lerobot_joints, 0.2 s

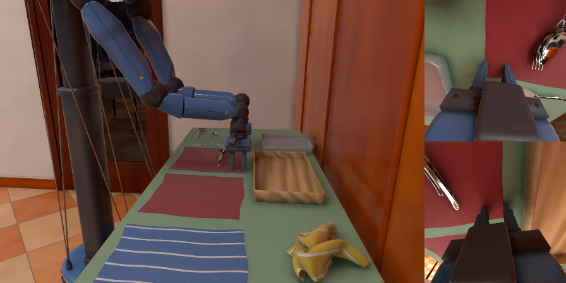R joints -21 24 59 0 -82 -69, 534 -38 13, 0 0 -100, 100 1 0, 34. L joints -2 16 70 0 -86 -88, 532 201 13, 0 0 -100, -100 -1 0, 34. Torso joints 729. Base. Camera 597 -1183 468, -14 95 -29, 99 14 -1
{"right_j1.pos": -21.4, "right_j2.pos": 23.5, "right_j3.pos": 58.8, "right_j4.pos": -0.2, "right_j5.pos": -82.3, "right_j6.pos": -68.9, "right_grip.pos": 36, "left_j1.pos": -1.8, "left_j2.pos": 16.4, "left_j3.pos": 69.5, "left_j4.pos": 0.1, "left_j5.pos": -85.9, "left_j6.pos": -87.7, "left_grip.pos": 36, "t1.pos": 728.7, "forward.pos": 0.0, "left.pos": 0.0, "turn_left.pos": 0.0}

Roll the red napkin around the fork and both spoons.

{"right_j1.pos": -21.5, "right_j2.pos": 23.4, "right_j3.pos": 58.6, "right_j4.pos": -0.2, "right_j5.pos": -81.9, "right_j6.pos": -69.3, "right_grip.pos": 30, "left_j1.pos": -1.7, "left_j2.pos": 16.3, "left_j3.pos": 69.3, "left_j4.pos": 0.1, "left_j5.pos": -85.4, "left_j6.pos": -87.8, "left_grip.pos": 30, "t1.pos": 728.1, "forward.pos": 0.0, "left.pos": 0.0, "turn_left.pos": 0.0}
